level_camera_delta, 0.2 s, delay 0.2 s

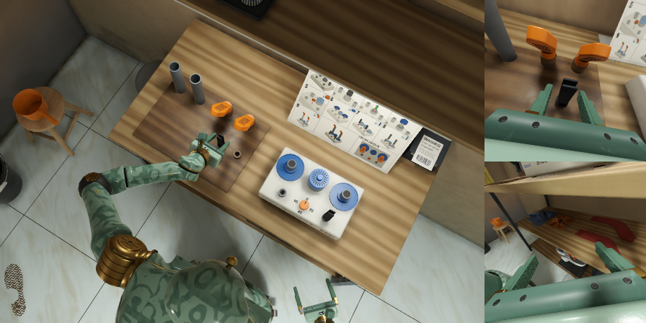R 254 1564 17, -20 37 90, 97 -5 24, 110. L -79 1388 517, 44 59 68, 84 0 -55, 48. Base. Camera 2266, 0 95 30, 100 0 0

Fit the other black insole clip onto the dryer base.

R500500500 L504506505500500500460 B500500500
